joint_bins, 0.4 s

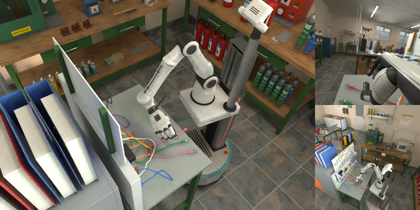R joints 0 23 125 -84 -94 91, 384 237 123, -43 47 -77, 22 88 42, 12, tips 24 43 154, 25 90 157, 9 62 105, -14 57 94, -31 55 85. Torso joints 540. Base. Camera 831 953 1409, -26 -58 -77, -92 39 1

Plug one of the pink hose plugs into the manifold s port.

115 123 115 80 127 145 21 128 128 128 128 128 128 128 128 128 128 128 128 128 128 128 128 128 128 128
